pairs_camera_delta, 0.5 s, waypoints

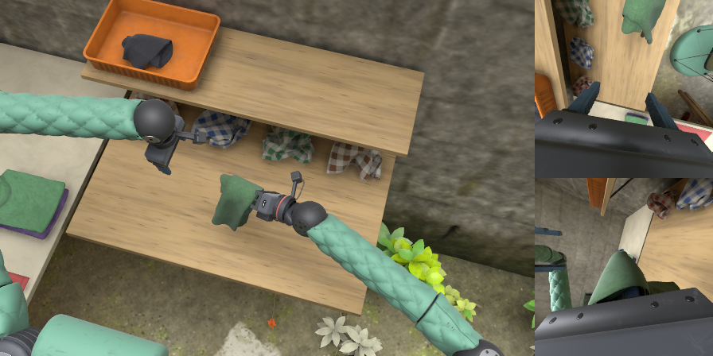R -73 28 1575, -84 -34 42, 43 5 90, 5. L -222 -58 1464, 5 28 96, -35 90 -25, 80. Base. Camera 1705, 1 -46 -89

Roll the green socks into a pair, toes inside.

R: position x=-8 y=+2 z=-3 rotation rx=-30.5 ry=-14.6 rz=+5.7 grip=-5 | L: position x=+0 y=+0 z=+0 | base forward=+0 left=+0 turn_left=+0.0
